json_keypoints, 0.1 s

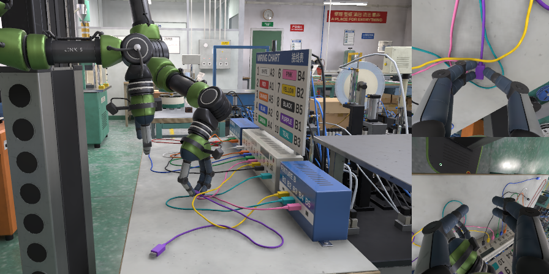R 220 -114 171, -12 49 -87, -36 79 50, 42, tips 0 -30 145, 12 29 147, -12 29 146. L 354 -112 42, 0 0 -100, -60 -80 0, 10, tips 0 13 144, 12 -14 146, -12 -14 146. Base. Camera 497 -982 383, -13 97 -22, 99 13 0
{"right": {"points": [234.4, -172.3, 275.0, 230.7, -138.6, 155.8, 208.4, -89.4, 186.6], "thumb": [0.0, -30.0, 145.4], "index": [11.5, 29.2, 146.6], "middle": [-11.5, 29.2, 146.4]}, "left": {"points": [353.9, -112.9, 162.2, 344.4, -124.5, 42.2, 362.8, -100.3, 42.3], "thumb": [0.0, 13.2, 143.9], "index": [11.5, -14.3, 146.3], "middle": [-11.5, -14.3, 146.3]}, "base": [0.0, 0.0, 0.000]}

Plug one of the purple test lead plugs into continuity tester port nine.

{"right": {"points": [234.3, -172.0, 275.1, 230.6, -138.6, 155.8, 208.2, -89.2, 186.6], "thumb": [0.0, -30.5, 145.3], "index": [11.5, 29.3, 146.5], "middle": [-11.5, 29.3, 146.4]}, "left": {"points": [346.6, -103.6, 195.7, 340.3, -111.0, 75.7, 352.4, -95.1, 75.8], "thumb": [0.0, -12.7, 129.9], "index": [11.5, 8.8, 135.4], "middle": [-11.5, 8.7, 135.3]}}
